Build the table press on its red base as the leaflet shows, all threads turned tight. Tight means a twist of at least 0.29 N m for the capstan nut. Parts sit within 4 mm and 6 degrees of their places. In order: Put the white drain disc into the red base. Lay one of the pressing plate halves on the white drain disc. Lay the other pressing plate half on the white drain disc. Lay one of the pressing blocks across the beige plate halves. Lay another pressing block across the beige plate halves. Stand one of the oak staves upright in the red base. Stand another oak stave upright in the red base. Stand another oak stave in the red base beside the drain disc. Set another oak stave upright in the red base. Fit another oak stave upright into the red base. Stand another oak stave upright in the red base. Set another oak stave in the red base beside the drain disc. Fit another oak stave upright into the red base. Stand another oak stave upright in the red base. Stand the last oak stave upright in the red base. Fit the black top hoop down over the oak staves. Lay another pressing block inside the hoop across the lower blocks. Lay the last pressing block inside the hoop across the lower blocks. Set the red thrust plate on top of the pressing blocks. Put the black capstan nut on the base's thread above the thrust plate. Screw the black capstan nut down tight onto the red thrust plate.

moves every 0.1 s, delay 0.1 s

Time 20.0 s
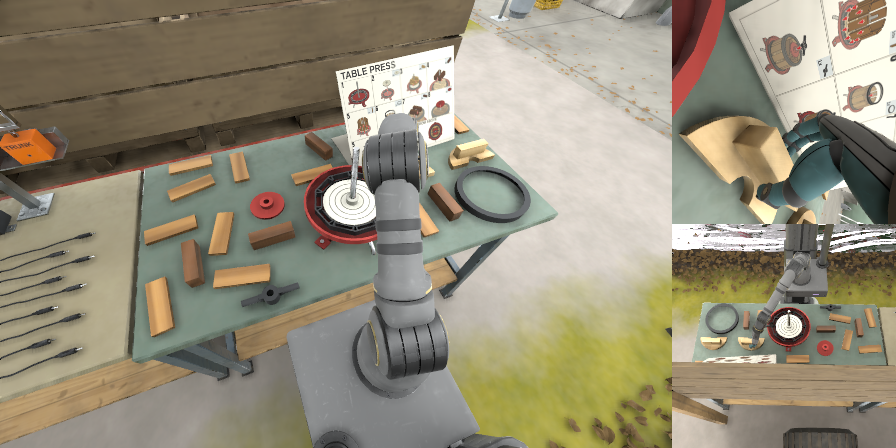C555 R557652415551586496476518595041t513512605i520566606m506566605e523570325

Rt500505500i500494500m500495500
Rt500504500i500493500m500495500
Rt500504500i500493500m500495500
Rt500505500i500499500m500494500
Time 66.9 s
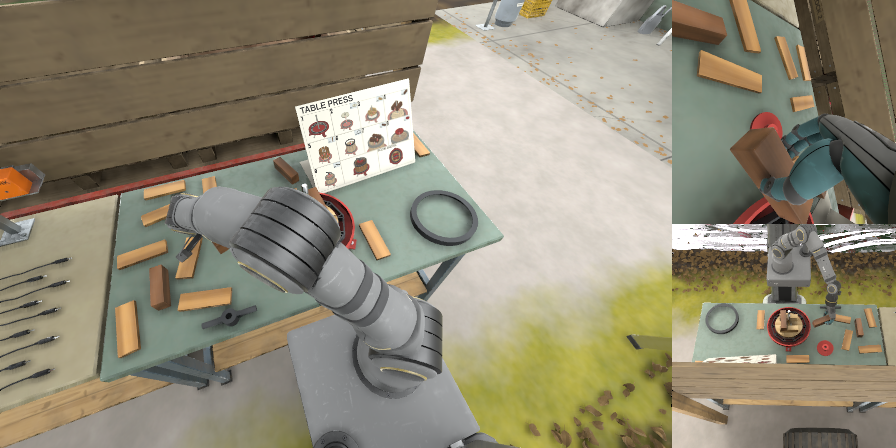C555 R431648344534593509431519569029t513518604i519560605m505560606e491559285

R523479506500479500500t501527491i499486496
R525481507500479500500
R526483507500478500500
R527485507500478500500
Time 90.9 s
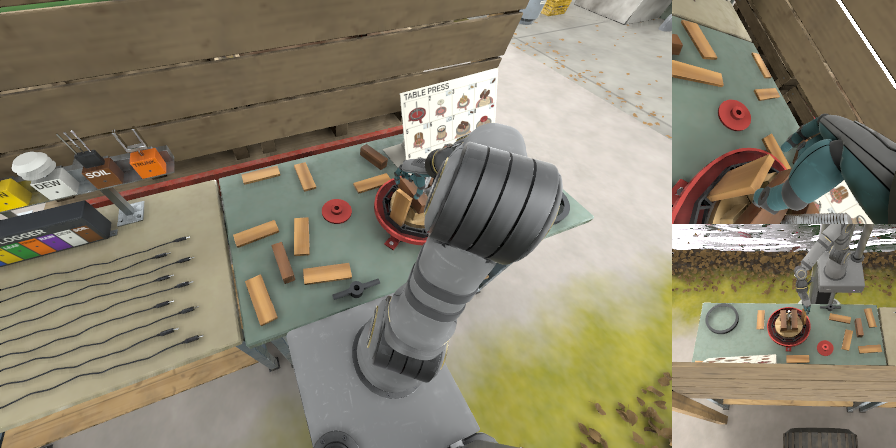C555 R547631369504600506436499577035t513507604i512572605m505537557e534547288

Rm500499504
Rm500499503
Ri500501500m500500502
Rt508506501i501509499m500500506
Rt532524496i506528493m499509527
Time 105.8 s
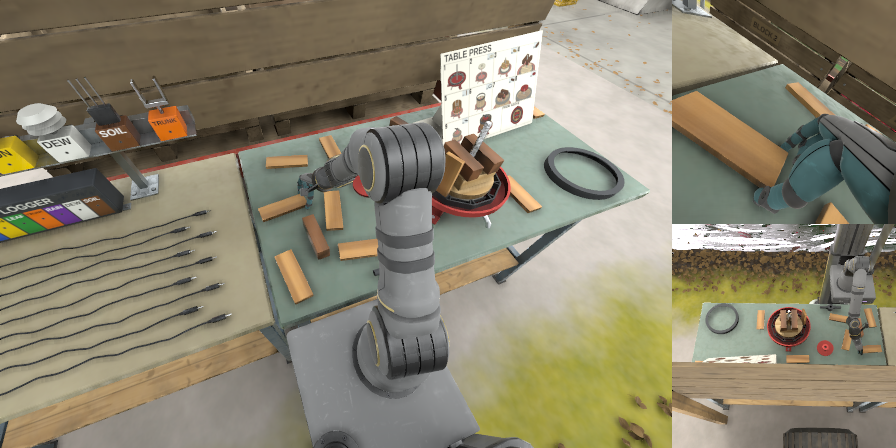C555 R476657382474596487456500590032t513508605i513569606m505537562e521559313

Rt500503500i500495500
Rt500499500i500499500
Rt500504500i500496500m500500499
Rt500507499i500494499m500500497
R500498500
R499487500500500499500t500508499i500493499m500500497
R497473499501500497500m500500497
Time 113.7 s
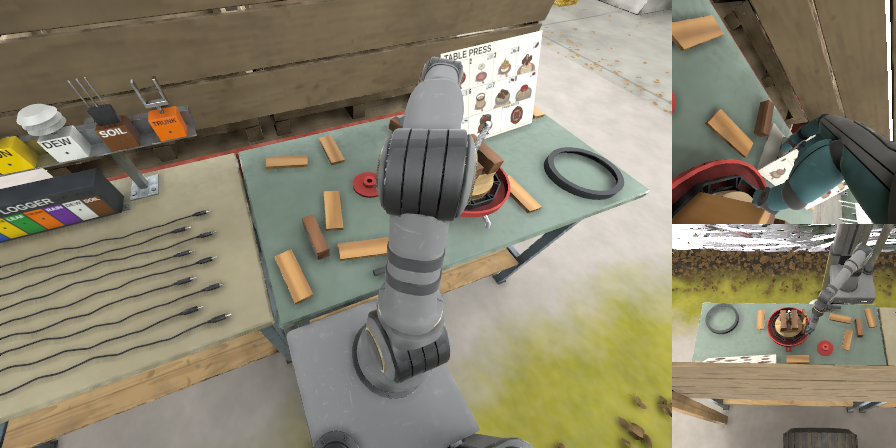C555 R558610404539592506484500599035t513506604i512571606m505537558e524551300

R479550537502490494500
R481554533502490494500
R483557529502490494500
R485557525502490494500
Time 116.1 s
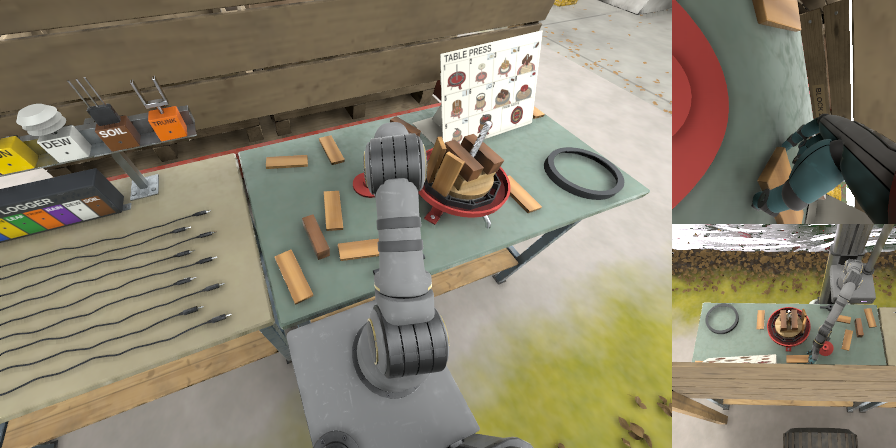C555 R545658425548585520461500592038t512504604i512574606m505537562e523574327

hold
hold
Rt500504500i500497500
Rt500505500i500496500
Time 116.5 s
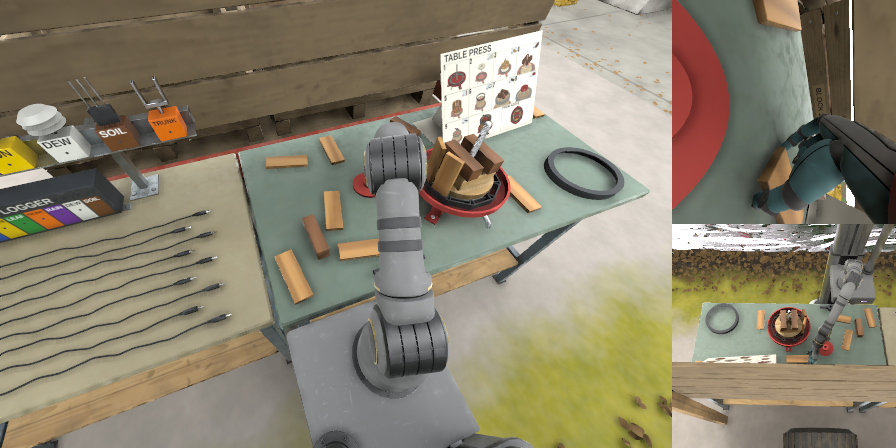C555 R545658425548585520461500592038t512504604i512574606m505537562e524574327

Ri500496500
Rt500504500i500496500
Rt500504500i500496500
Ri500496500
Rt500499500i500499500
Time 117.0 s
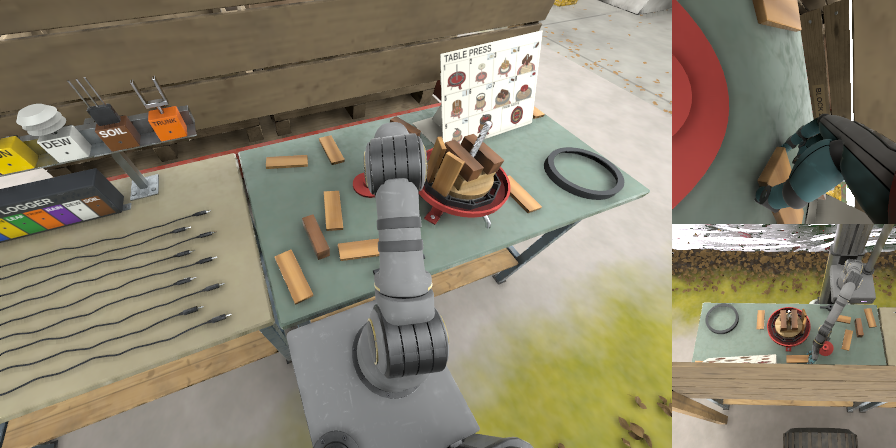C555 R545658425548585520461500592030t512510604i512569606m505537562e524574327

Rt501503500i501496500
Rt501507499i501493499m500500497
hold
R501496500t500508499i500493499
R502484501m500500497
R504469502499500501500
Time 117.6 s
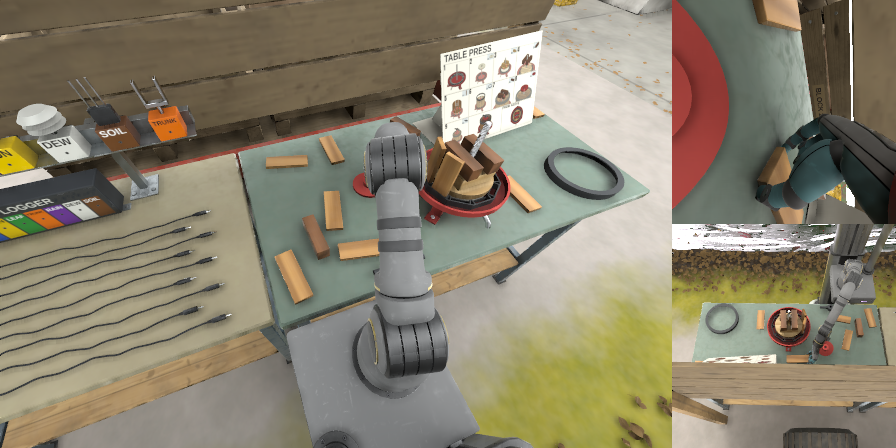C556 R545657425548585520461500592028t513511604i513567605m505537559e524574327

R506453503499500502500m500500497
R510442504499500503500
R511436504499500503500m500500498
R511438504499500503500
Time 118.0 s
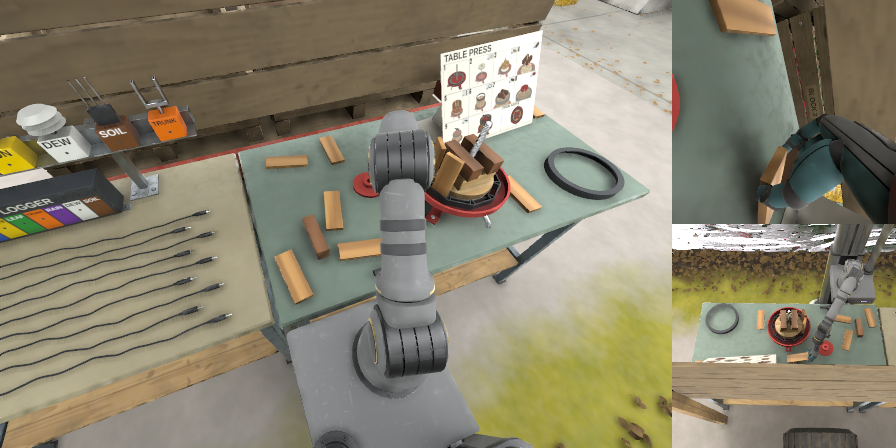C556 R547643426546586520461500592028t513511604i512567605m505537556e525568323

R509447504499500502500
R508460503499501502500
R504477502
hold
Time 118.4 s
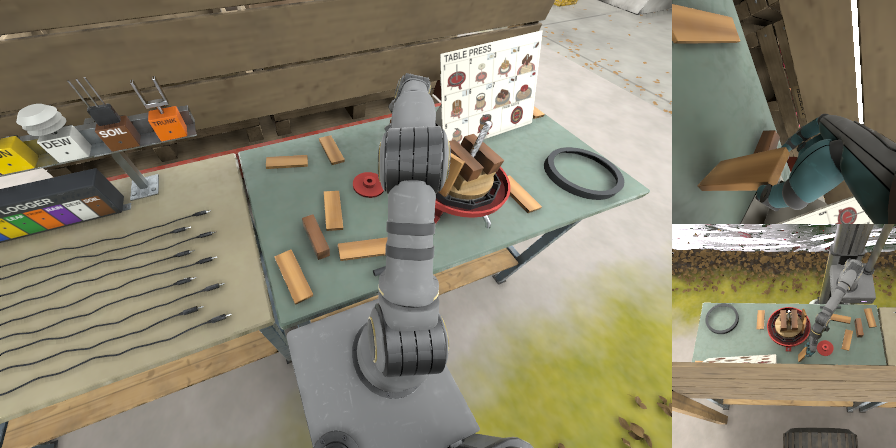C555 R551623427544588518462500592028t513511604i512567605m505537555e527565320

R500498500
hold
hold
R501493500499505501500t500509499i501491499m500500499
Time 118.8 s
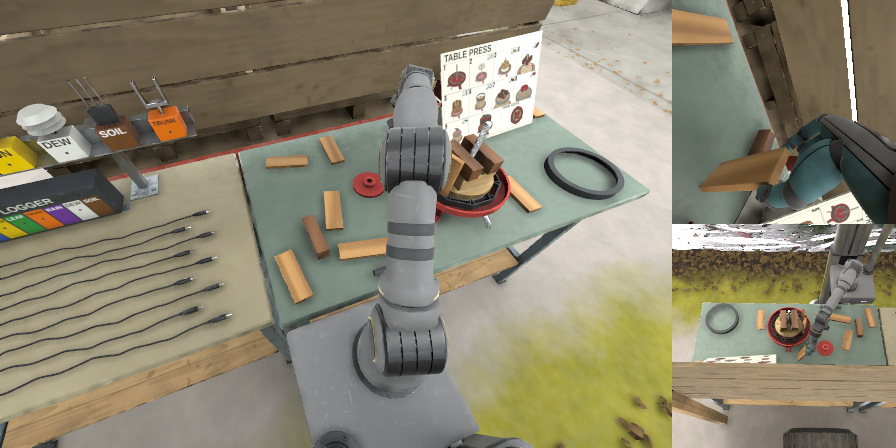C555 R551621427543588518462500593028t513511604i512567605m505537555e528565320

R502485499498511503500t500511499i501489499m500501498
R503478498497517504500
R505475496497520505500t500512499i501488499
R506474494497521506500
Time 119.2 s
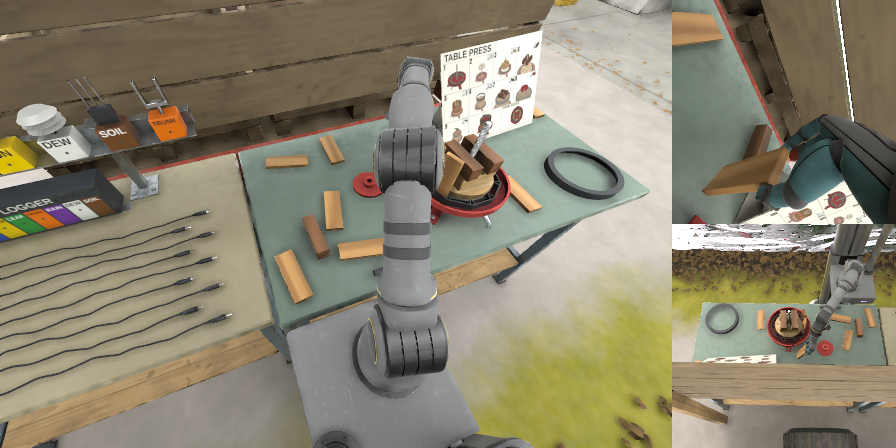C555 R552616427542590511473501596028t512511604i512567605m505538553e525566321

R509474492498521506500
R510477490498521506500
R513478488498522506500
R514481485498522506500
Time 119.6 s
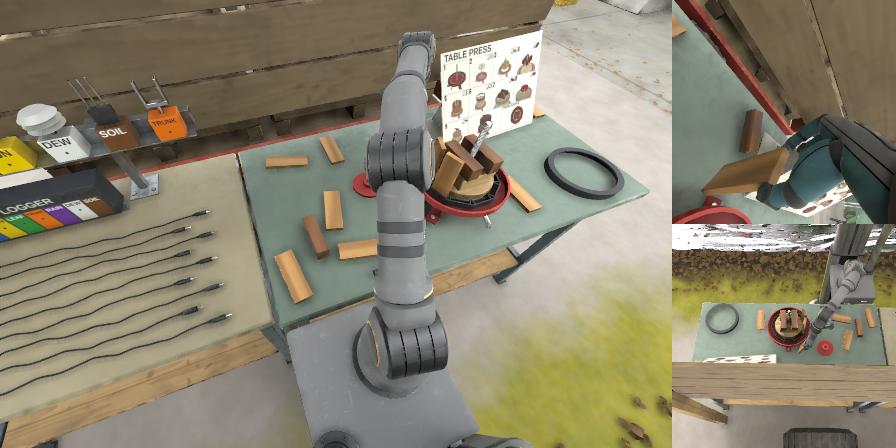C555 R554607424536593498499503600028t512511604i512567605m505538553e524567322

R516483484499521506500
R517486482500521507500
R518488481500521507500e500499499
R518492480500521507500
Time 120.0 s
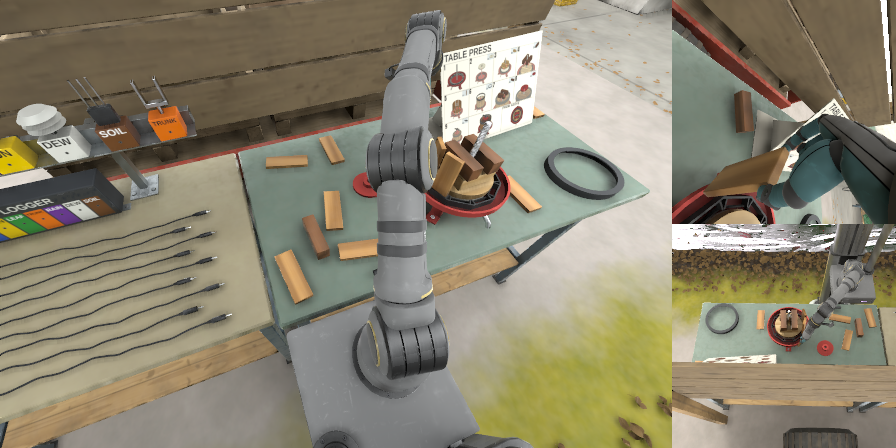C556 R560601418526596488526505596028t512511604i512567605m505538553e525568323

R518495481500519506500
R519502482500515505500
R520507484500511505500
R518511488499506504500
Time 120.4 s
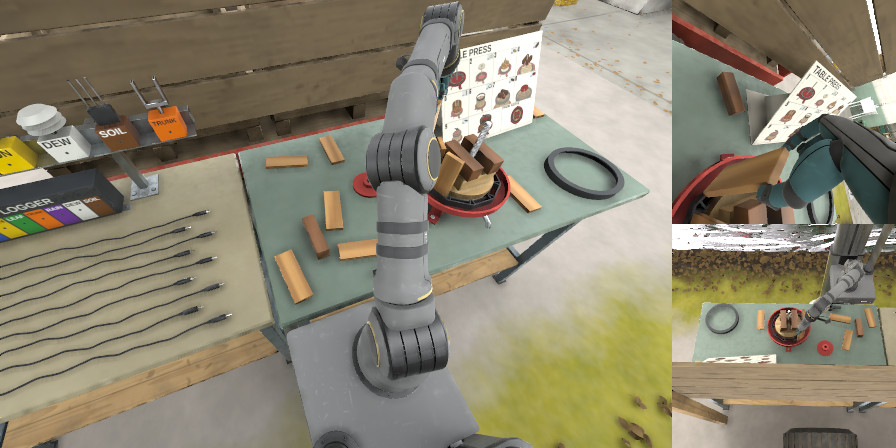C555 R566599410515597483548508588028t512511604i512567605m505538553e525566321

R515511492
R509508496499500501500
hold
hold
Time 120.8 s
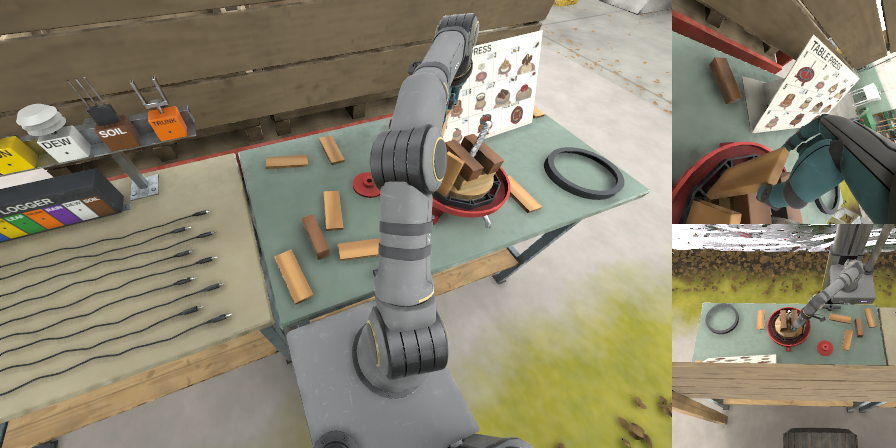C555 R571603407510598482552511585028t512511604i512567605m505538553e526565320

hold
R499499499502501502500
R500499499504501505500
R501504498503501504500
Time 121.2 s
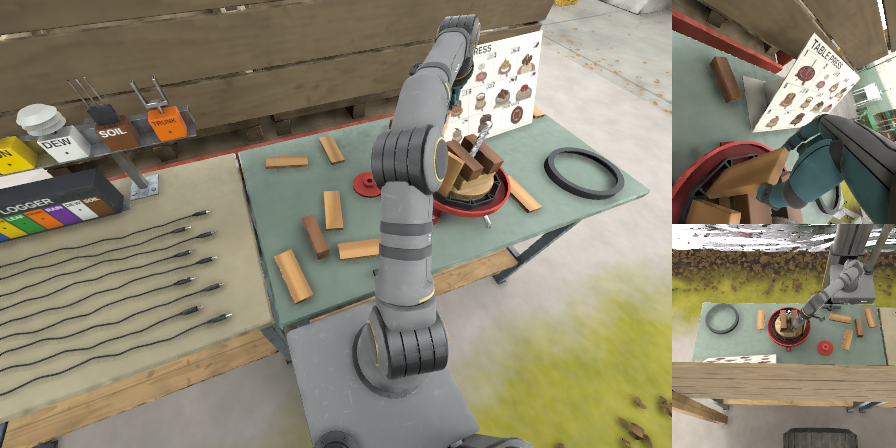C556 R572603407509598482552511585028t512511604i512567605m505538553e526565320

R504509497
R503511498
R502509499
R501505500503501504500
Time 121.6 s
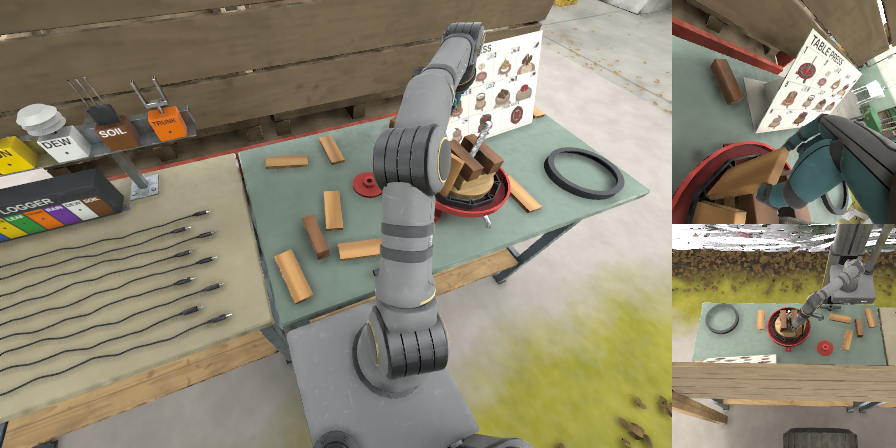C555 R572606406505599485552510585028t512511604i512567605m505538553e526563319

R501502501505501508500
R503500501507501510500
R502500501508501509500
R499501496510501504500
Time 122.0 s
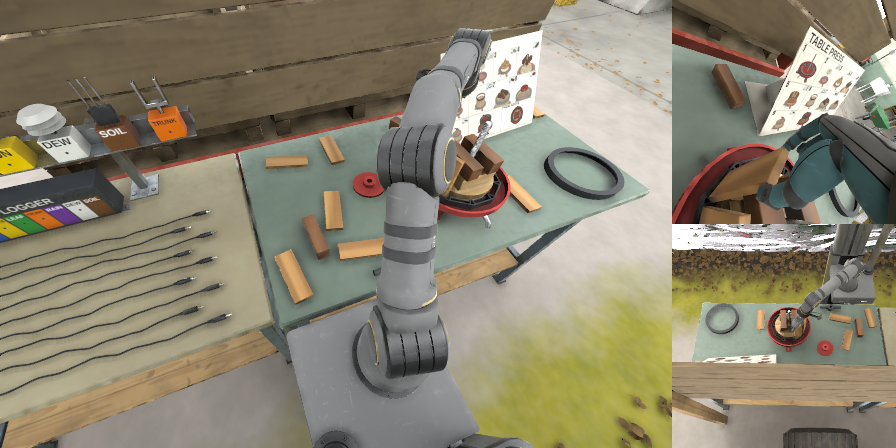C555 R572608406498599489552510585028t512511604i512567605m505538553e528562317

R495503491509500499500
R493505489507500495500
R494506491504500494500
R495507495500500493500
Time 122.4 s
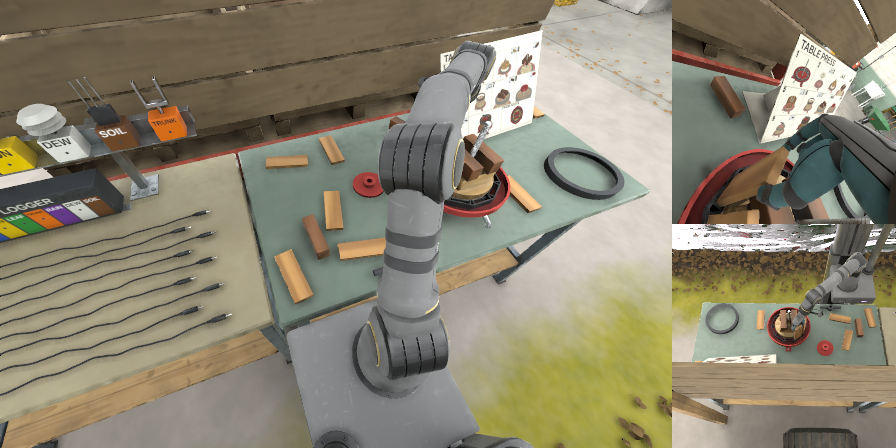C555 R572609404496600501553501585028t512511604i512567605m505538553e526557311

R497507499497500492500
R498506501495500492500
R499506501495500493500
R499504500496500495500
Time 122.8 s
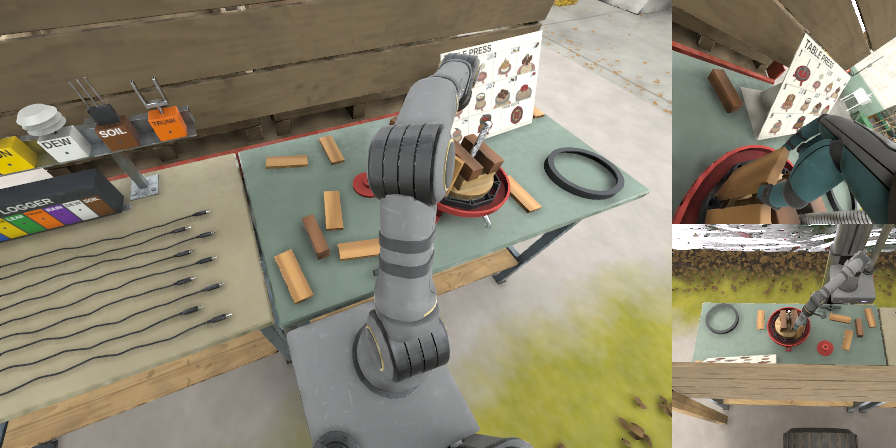C555 R571611403506600499553498585028t512511604i512567605m505538553e523556310

R500501500
hold
hold
hold
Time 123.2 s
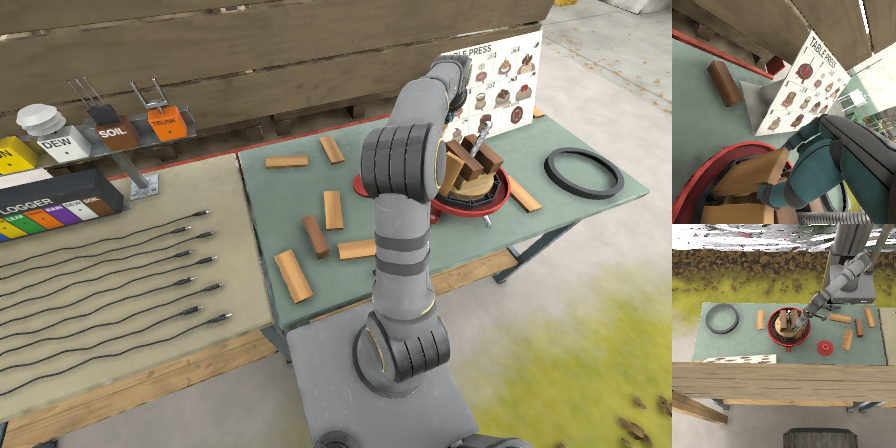C555 R571612403511599496553498585028t512511604i512567605m505538553e521557311

Rt501506500i501494500
Rt501500500i500499500
Rt500499500i500501500
Rt500498500i500501500
R500500500t499498500i500502500
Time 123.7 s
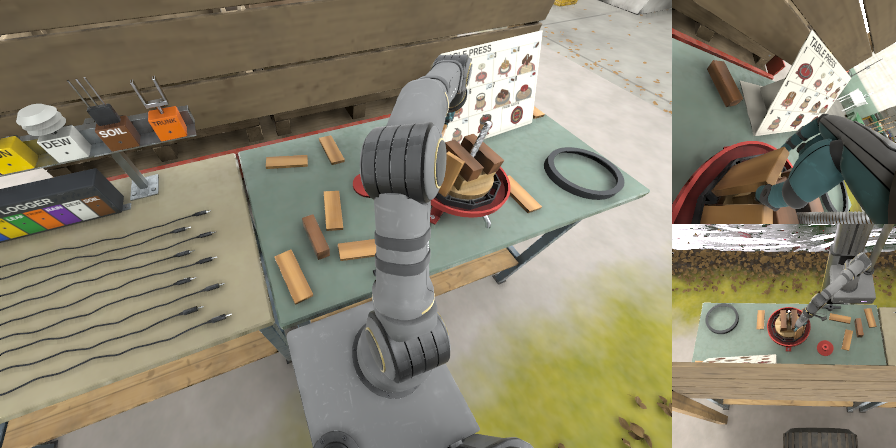C555 R571612403510599496553498585031t513510605i512569606m505538553e521557311

Rt499497500i500503500
Rt499497500i500503500
hold
R500495500
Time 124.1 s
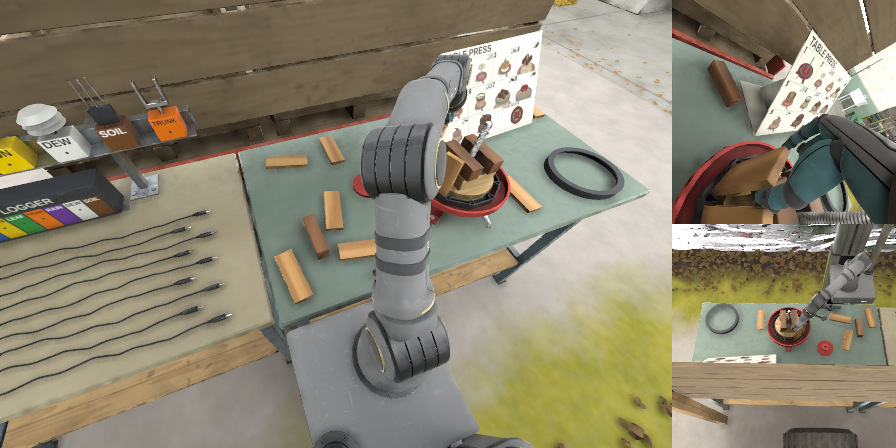C555 R571612403510599496553498585035t512507605i512572606m505538553e521557311

R500486500
R504473499500501500500
R510461497501503500500m500500501
R520455493501506501500m500499504
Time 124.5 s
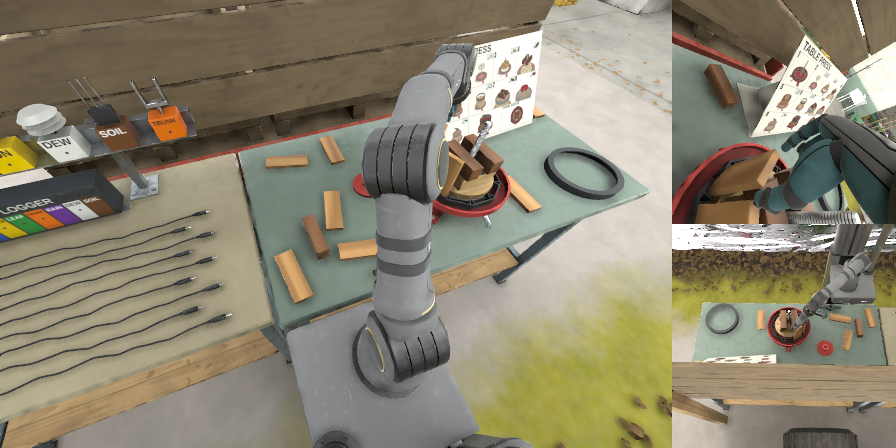C555 R571606403510599496553498585036t512506605i512572606m505538553e522557310

R529453489501508501500t501500500m500500505
R539460486500510502500t501501500m500500505
R547470483500510502500m500500505
R552486481501510502500m500499504
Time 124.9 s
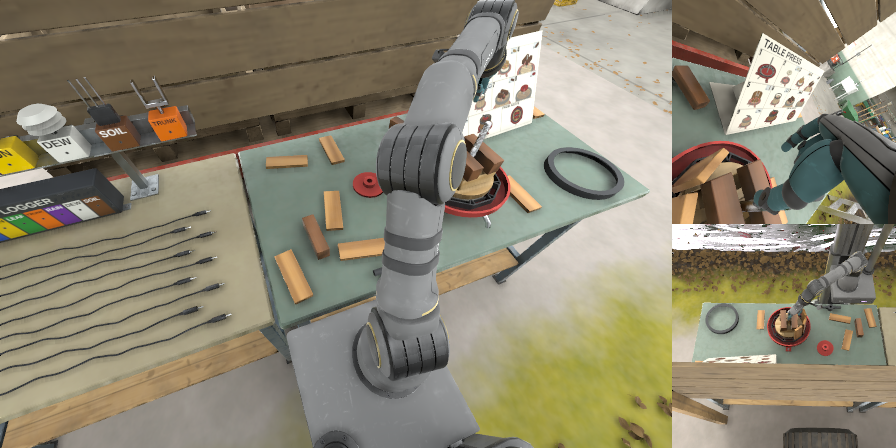C555 R582590399508600496562498579036t512506605i512572606m505538558e526557311

R554501480501510501500m500499503
R553515480501510501500
R551526481501510501500
R548534483501510501500
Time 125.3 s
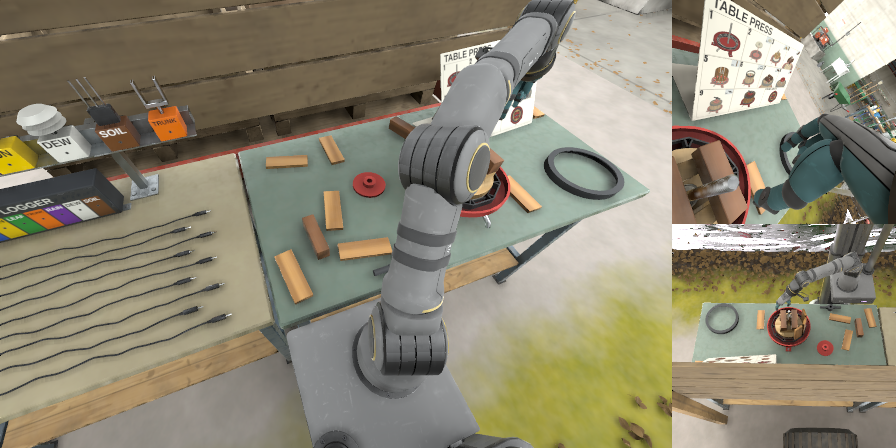C555 R602591392505600496571499570035t513507605i512572606m505536562e534559313

R545539484501510501500
R542543485501510501500
R540545485501510501500
R537547485501510501500
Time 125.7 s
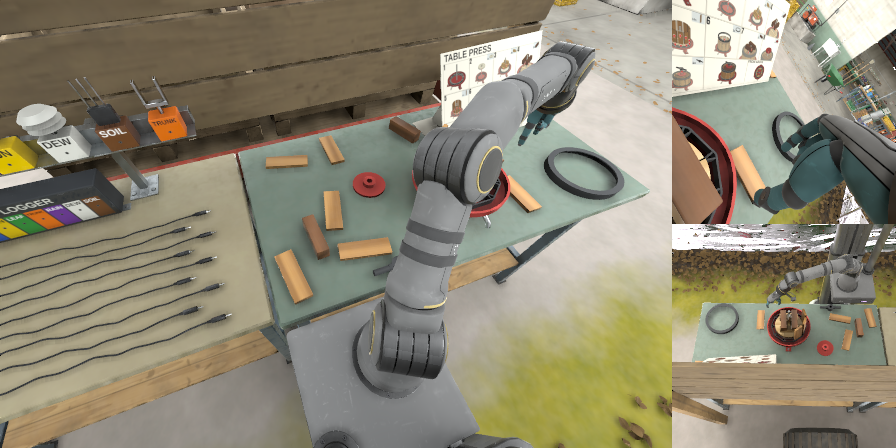C555 R618606386503600497580500560034t513507605i512572606m505536562e540562315

R536549486501510500500
R535550487502510500500
R534550488502510500500
R533550487502510501500
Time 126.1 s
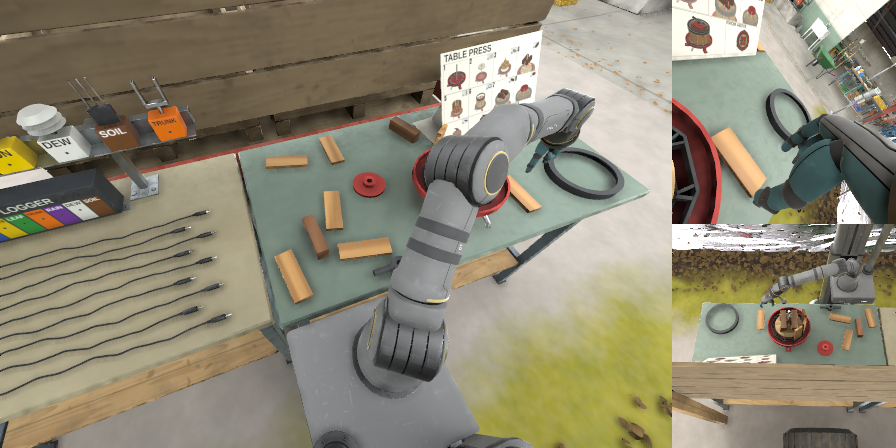C555 R632624381502600498587499550034t513507605i512572606m505536562e546568319

R533550488501510501500
R531546488501509501500
R526538491501507500500
R518525493501505500500
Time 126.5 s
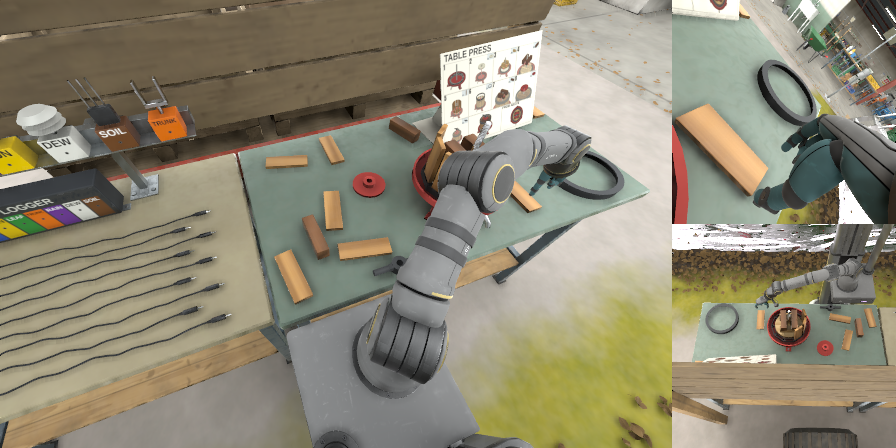C555 R644642376500600499592500539034t513507605i512572606m505536562e554577323

R509512497
hold
hold
R499499500
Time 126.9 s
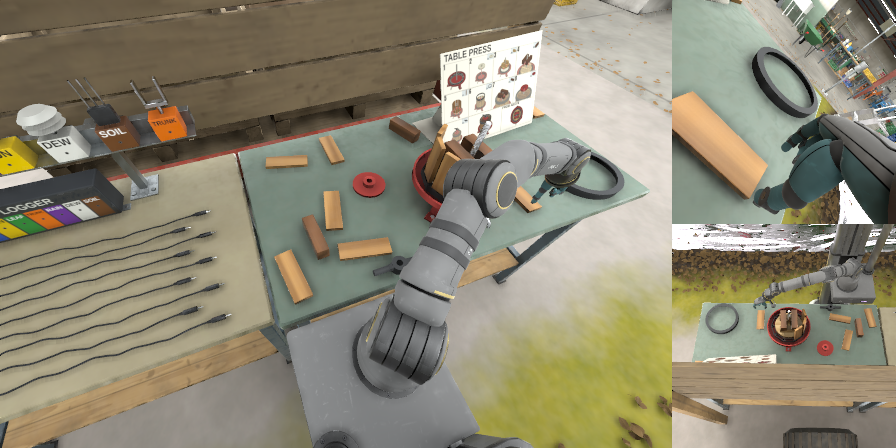C555 R647646375500600500593500536034t513507605i512572606m505536562e558582324

hold
R499504500t500497500i500503500
R499512499
R499520499
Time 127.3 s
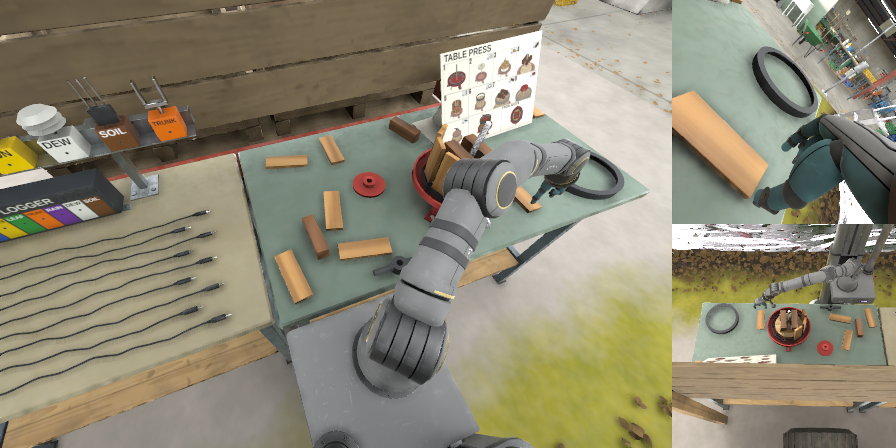C555 R647647375500600500593500536036t513506605i512573606m505536562e558582324

R500524499
R500522499
R500517499e500509505
R499511500e499506503
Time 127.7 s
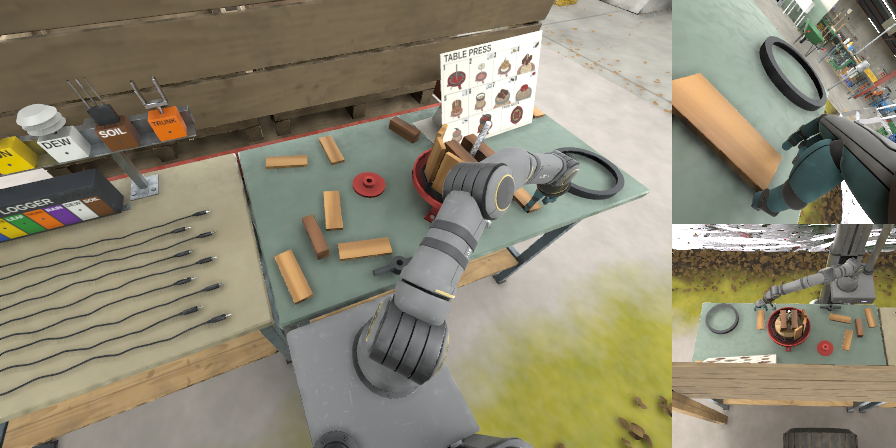C555 R647655375500600500593500536038t512504605i512575606m505536562e559584325

Re499503502
hold
hold
hold
hold
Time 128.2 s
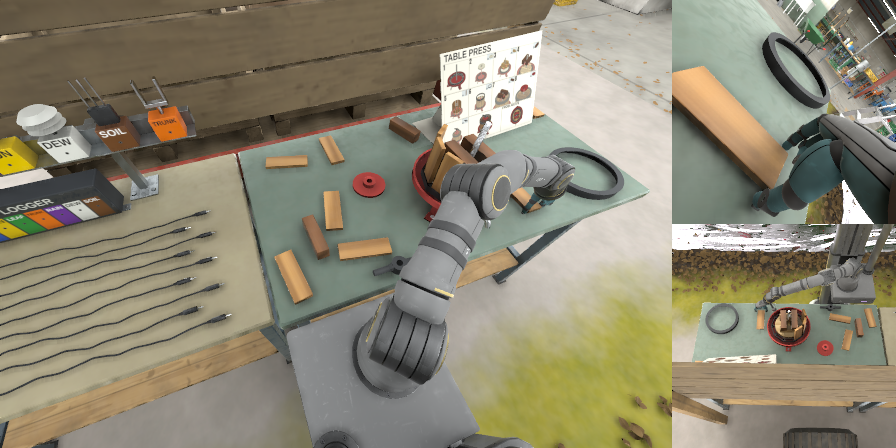C555 R647658375500600500593500536039t512504605i512575606m505536562e559586326

hold
hold
hold
R499499500
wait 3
Rt500504500i500496500
hold
Rt500504500
Rt500503500i500496500
Rt500503500i500496500
Rt500503500i500496500
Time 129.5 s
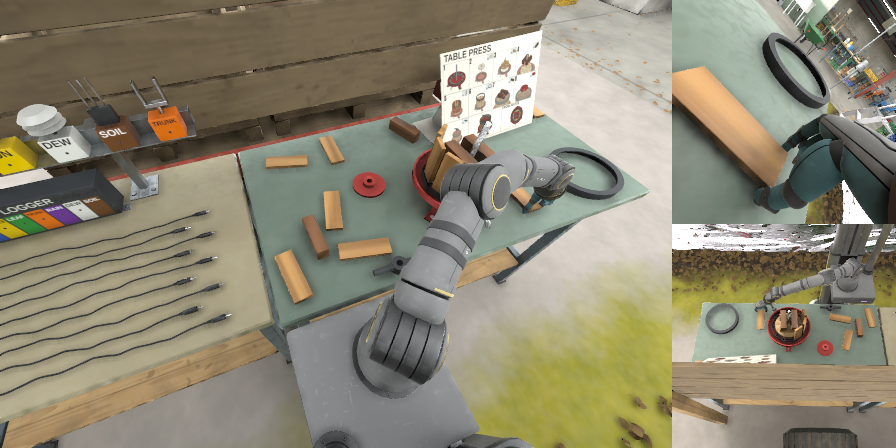C555 R647657375500600500593500536032t513508605i512571606m505536562e559586326

Rt500504500i500495500
Rt501501500i501498500
Rt501505499i501494499m500500499
Rt500506499i501494499m500500497
R499493501t500508499i501493499
R499480503501500500500m500500497
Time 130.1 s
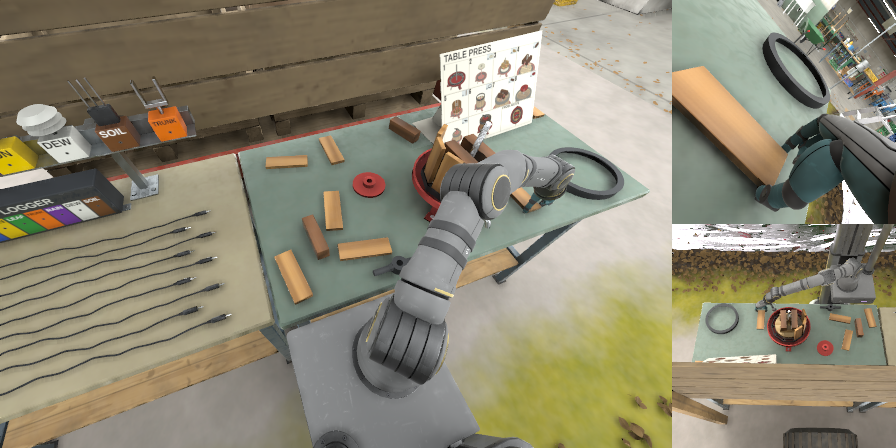C555 R647657375500600500593500536029t513510604i513567605m505537560e559586326

R498463505502500500500i500493500m500500497
R497449508503500501500
R496440509503501501500m500500497
R496436510503501501500
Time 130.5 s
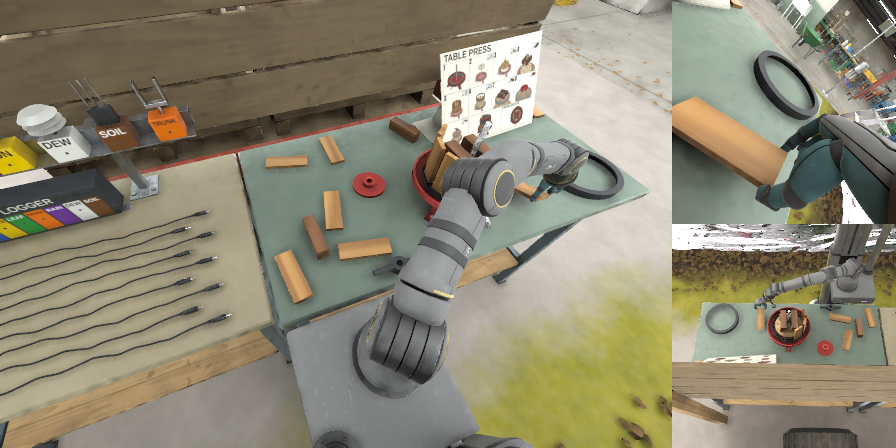C555 R646644377499600502593500536028t513510604i512567606m505537557e557582324

R496440509503500501500
R497450507503500501500m500501498
R497465505
R498482503501500501500
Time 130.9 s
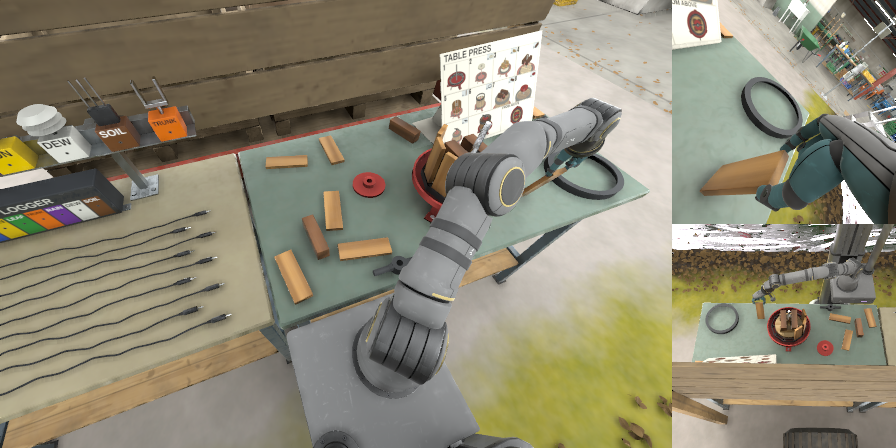C555 R645623380498600506594499535029t513510604i512567606m505537555e557577321

hold
R500499501
hold
hold
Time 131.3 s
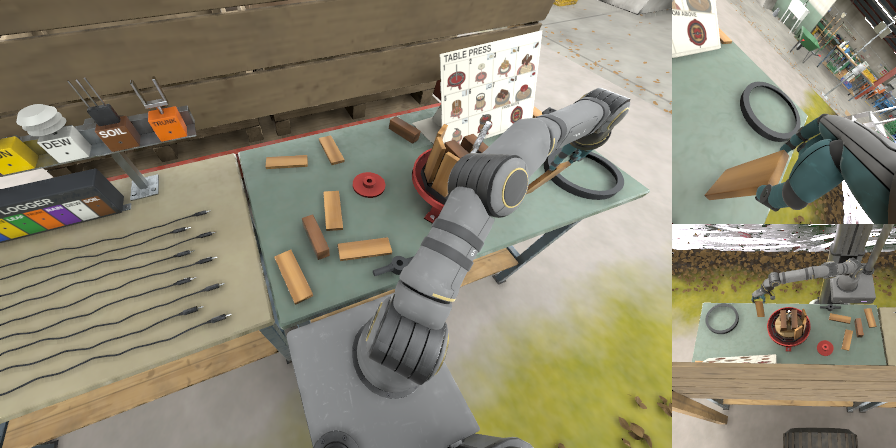C555 R645620380498600507594500535029t513510604i512567606m505538554e558576321

R497490500498494500500t500511499i501489498
R494479500496488499500t501512499
R488470500494483499500i502488498m500500499
R482467500493480499500t501513499
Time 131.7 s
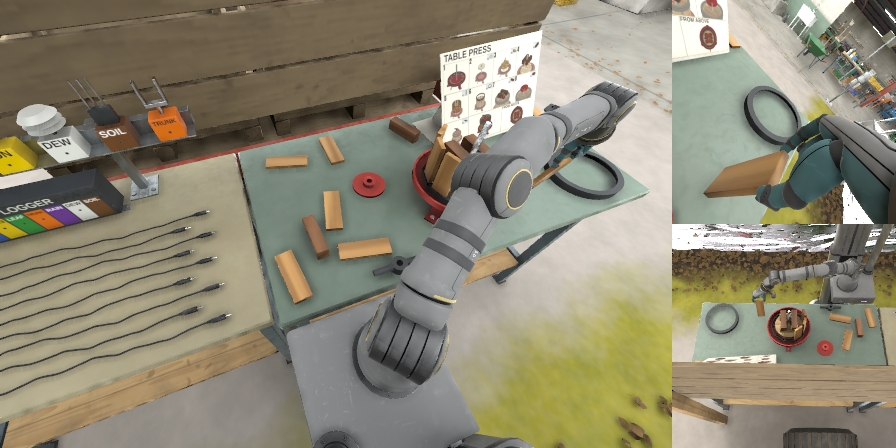C555 R643616380498600503590501544029t513511604i512566605m505538554e558576320

R476469500492479499500
R471472499492479498500
R466476499493479498500
R464479498493478497500
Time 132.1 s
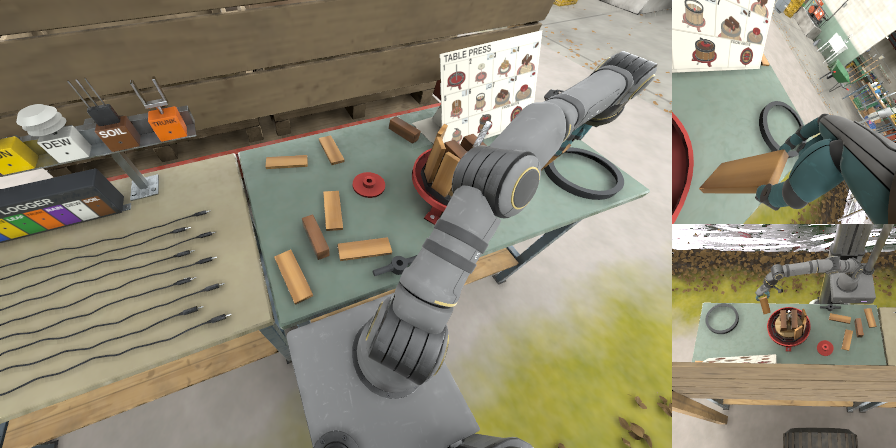C555 R635605380500600493575504565028t513511604i513566605m505538553e556570317

R462483499493479497500
R462487499493480497500
R465496503494484497500
R470504506495489498500
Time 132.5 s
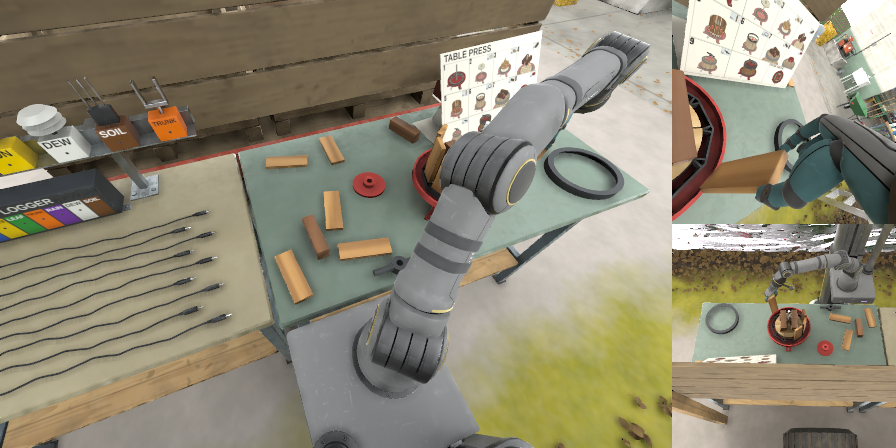C555 R621599379507599486556508582028t513511604i513566605m505538553e548562312

R477510509496494499500
R484510508497498500500
R492507506
R497503503499500500500
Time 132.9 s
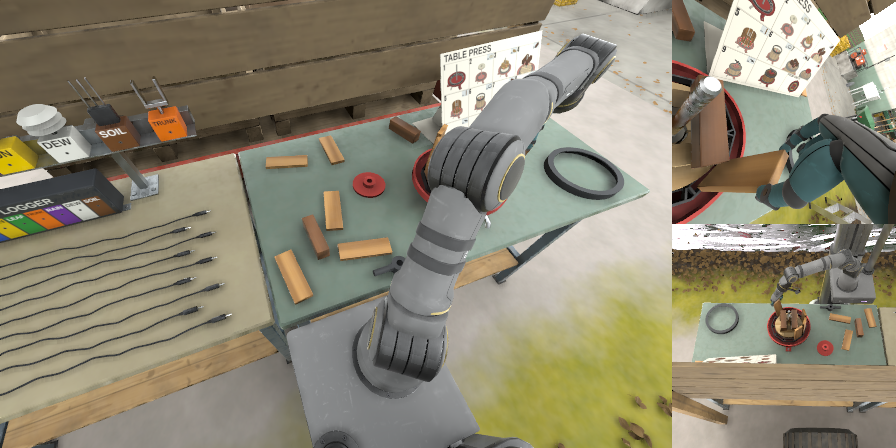C555 R614602381510598482550511586028t513511604i513566605m505538553e543559311

hold
hold
R499500500497502496500e493502505
R498501500495504493500
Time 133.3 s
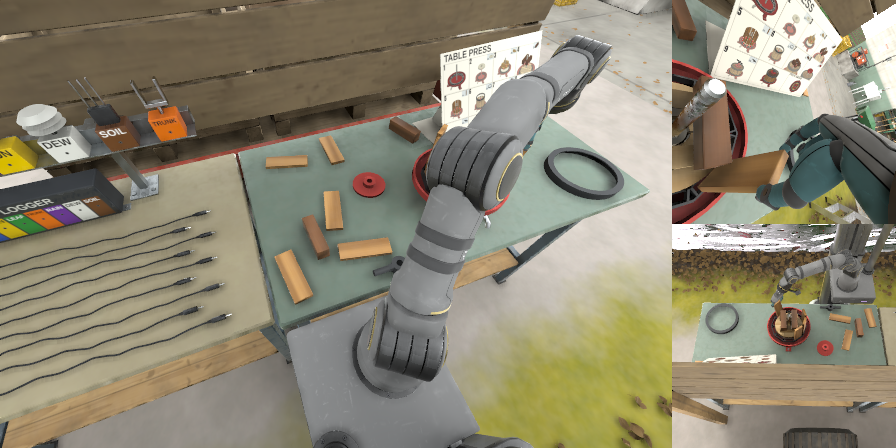C555 R613603382510598481550511586028t513511604i513566605m505538553e543559311

R496505502
R496509503499502498500
R497511502
R498509501500500500500
